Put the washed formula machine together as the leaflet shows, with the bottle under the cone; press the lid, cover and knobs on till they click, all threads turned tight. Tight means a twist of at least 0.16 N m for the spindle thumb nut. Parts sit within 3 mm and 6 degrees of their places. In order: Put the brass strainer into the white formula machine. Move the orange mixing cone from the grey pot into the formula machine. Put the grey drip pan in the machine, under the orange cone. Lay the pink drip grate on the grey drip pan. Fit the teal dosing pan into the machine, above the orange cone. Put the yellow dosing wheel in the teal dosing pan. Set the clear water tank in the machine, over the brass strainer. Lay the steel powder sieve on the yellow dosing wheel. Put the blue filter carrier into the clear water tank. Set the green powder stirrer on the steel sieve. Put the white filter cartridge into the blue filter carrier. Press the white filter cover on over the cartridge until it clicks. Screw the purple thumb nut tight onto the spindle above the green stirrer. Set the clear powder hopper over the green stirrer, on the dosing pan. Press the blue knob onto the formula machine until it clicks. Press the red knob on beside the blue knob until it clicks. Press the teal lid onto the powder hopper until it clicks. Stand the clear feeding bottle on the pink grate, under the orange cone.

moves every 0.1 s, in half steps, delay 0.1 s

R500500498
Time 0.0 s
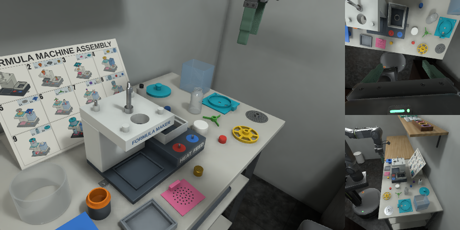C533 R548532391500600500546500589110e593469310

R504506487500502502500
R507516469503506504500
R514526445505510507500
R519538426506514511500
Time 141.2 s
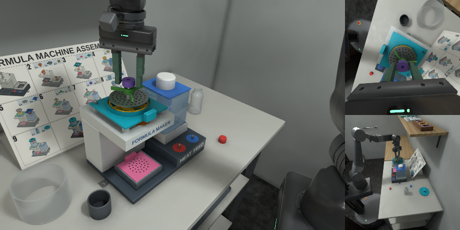C533 R481561375500600500400500505038e565479345

R504498499500398500500
R504498499500398500500
R502498500498398500500
R502498500498396500500
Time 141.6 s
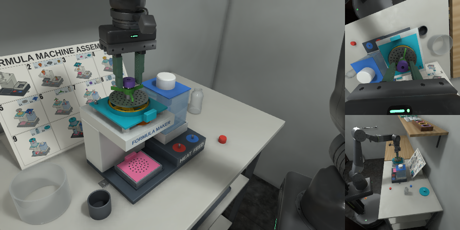C533 R481561375501600500425500433038e565479345

R502498500500420502500
R502498500500462502500
hold
hold
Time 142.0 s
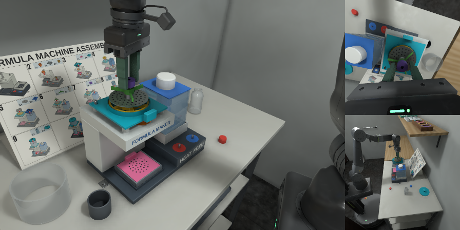C533 R481561375500600500463500407038e565479345

R504498499500500500484
R504498499
hold
hold
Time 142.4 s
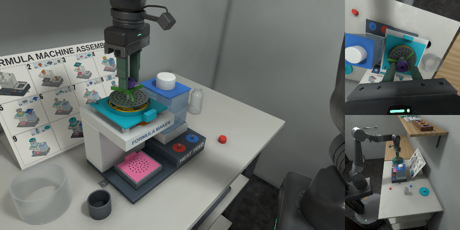C533 R481561375500600500463500407038e565479345

hold
hold
R502498500500524500500
R502498500500566500494
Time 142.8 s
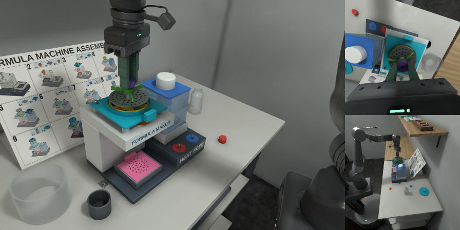C533 R481561375500600500461500408027e565479345

R502498500500594500500
R502500500500600500500
R502500500500602500500
R502500500500604500500
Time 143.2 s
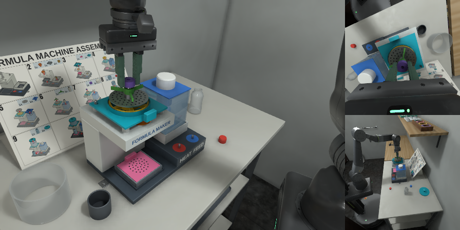C533 R481561375500600499412500453027e565479345

R502500500500604500500
R504500499500602500500
R504500499500602500500
R504500499500602500500
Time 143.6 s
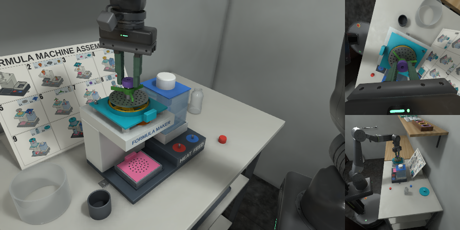C533 R481561375499600500404500528027e565479345

R504500499500604500500
R504500499500604500500
R504500499500602500500
R504500499500602500500
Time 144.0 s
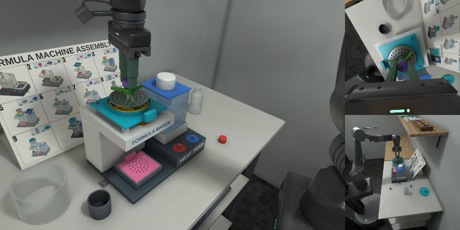C533 R481561375499600500452499588027e566478345

R504500499500604500500
R504500499500604500500
R504500499500602500500
R504500499500602500500
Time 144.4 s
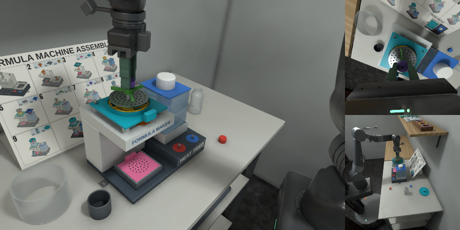C533 R481561375500600500527500596027e566479345

R504500499500604500500
R504500499500604500500
R504500499500602500500
R504500499500602500500
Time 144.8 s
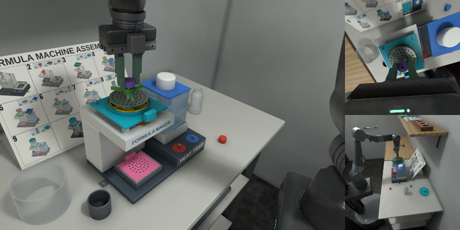C533 R481561375500600501587500550027e565479345

R504500497500604500500
R504500497500604500500
R504500497498602500500
R504500497498602500500
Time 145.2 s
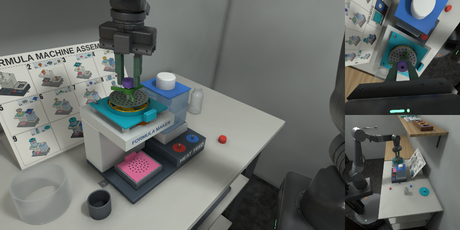C533 R481561375500600501597500474027e565479345

R504500497500602498500
R504500497500602500500
R504500497500604500500
R502500498498604500500
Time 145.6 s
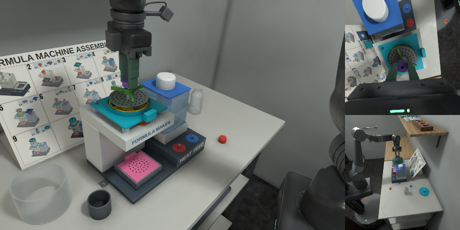C533 R481561375500600501551500414027e565479345

R502500500498580500500
R502500500500538500500
R502500500500510500500
hold
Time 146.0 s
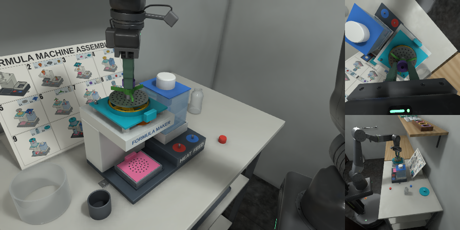C533 R481562375500600500507500400027e565479345

hold
R502500500500500500511
hold
hold
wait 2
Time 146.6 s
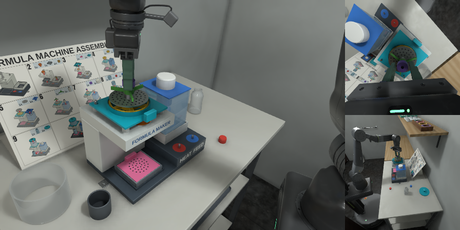C533 R481562375501600500507500400038e565479345

hold
R504498499498476500500
R504498499498434500500
R502498500500406500500
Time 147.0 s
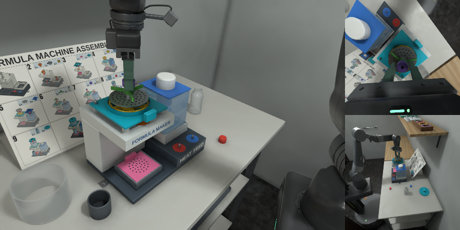C533 R481562375501600499521499402038e565479345

R502498500500398502500
R502498500500398502500
R504498499500398500500
R502498500500398500500
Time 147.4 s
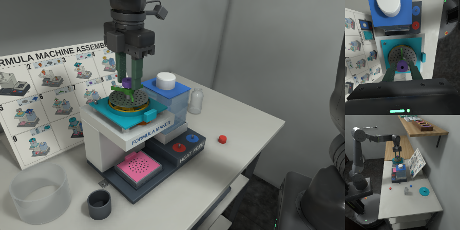C533 R481562375500600500583500444038e565479345

R502498500500398500500
R502498500500398500500
R504498499500396500500
R502498500500396500500
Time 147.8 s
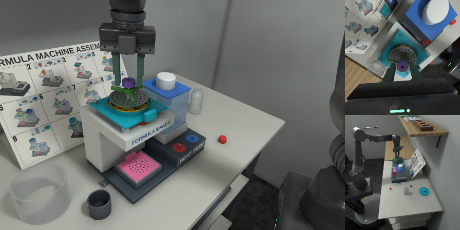C533 R481562375500600500598500518038e565479345

R502498500500398500500
R502500500500398500500
R504498499500398500500
R504498499500396500500
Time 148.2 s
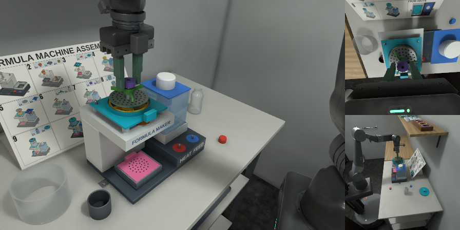C533 R481562375500600500558500582038e565479345

R502498500500396500500
R502498500500398500500
R502498500500398500500
R504498499500398500500
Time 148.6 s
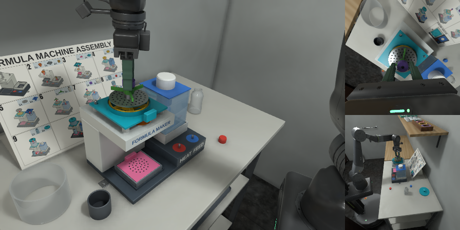C533 R481562375500600500484500599038e565479345

R502500500500398500500
R502498500500396500500
R502498502500396500500
R504498501500398502500
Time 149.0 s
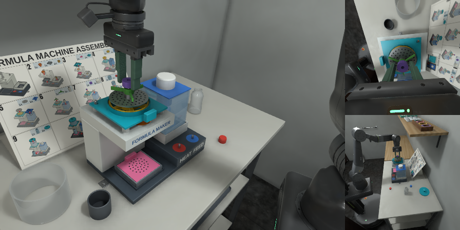C533 R481562375500600500419500559038e565479345

R504498499500398502500
R504498499500398500500
R502500500500396500500
R502500500500396500500
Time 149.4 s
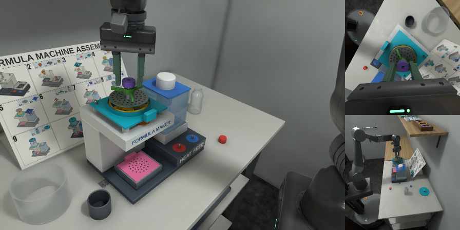C533 R481562375500600500401500485038e566479345

R502498500500398500500
R502498500500398500500
R502498500500398500500
R504498499500420500500
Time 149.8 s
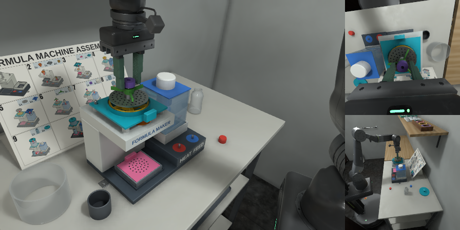C533 R481562375500600500440500420038e565479345

R504498499500462500500
hold
hold
R502498500500500500484
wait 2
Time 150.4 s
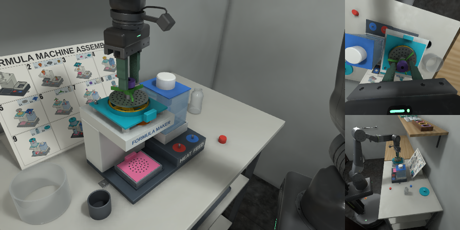C533 R481562375501600500463500407038e565479345

hold
hold
hold
R502500500500522502500
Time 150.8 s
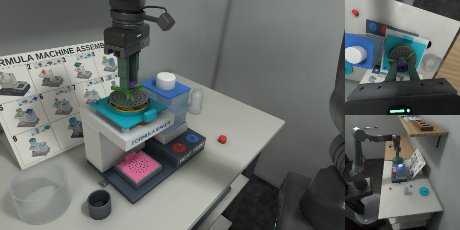C533 R481562375501600500463500407029e565479345

R502500500500564502492
R502500500500594500500
R502500500500602500500
R502500500500602500500
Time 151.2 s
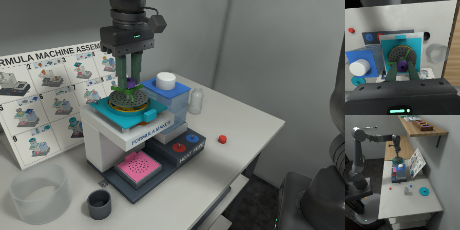C533 R481562375500600500429500430029e565479345

R502500500500602500500
R502500500500604500500
R502500500500604500500
R504500499500602500500
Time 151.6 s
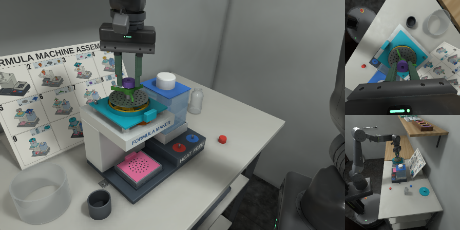C533 R481562375500600500400500500029e565479345

R504500501500602500500
R504500501500604500500
R504500499500604500500
R504500499500602500500
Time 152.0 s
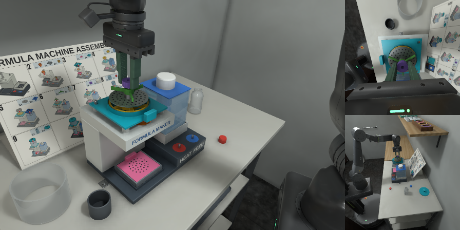C533 R481562375500600500429500570029e565479345

R504500499500602500500
R504500499500604500500
R504500499500604500500
R504500499500602500500
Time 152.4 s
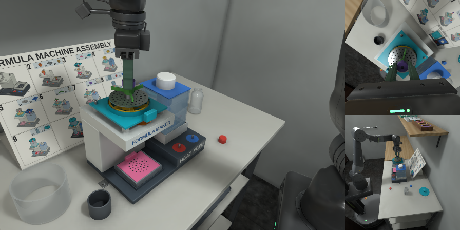C533 R481562375500600500498500600029e565479345

R504500499500602500500
R504500499500604500500
R504500499500604500500
R504500499500602500500
